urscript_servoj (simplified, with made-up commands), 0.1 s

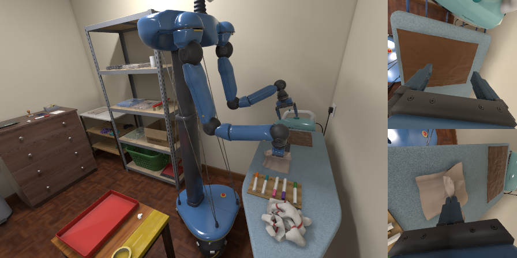R joints 1 9 91 36 -98 5, 492 -95 951, 1 58 -82, 0 82 58, 2. L joints 17 4 113 6 -99 -105, 500 323 1014, 33 0 -94, 94 0 33, 94. Torso joints 805. Base. Camera 526 -964 1476, -48 78 -41, 86 50 -8
right: servoj([0.0200, 0.1515, 1.5895, 0.6251, -1.7154, 0.0833])
right: rq_move(249)
left: servoj([0.3030, 0.0739, 1.9800, 0.1029, -1.7292, -1.8393])
left: rq_move(1)
set_torso([0.805])
set_base([0.000, 0.000, 0.0000])

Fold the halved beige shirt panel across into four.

right: servoj([0.0849, 0.1544, 1.5045, 0.6761, -1.6894, -0.0104])
right: rq_move(242)
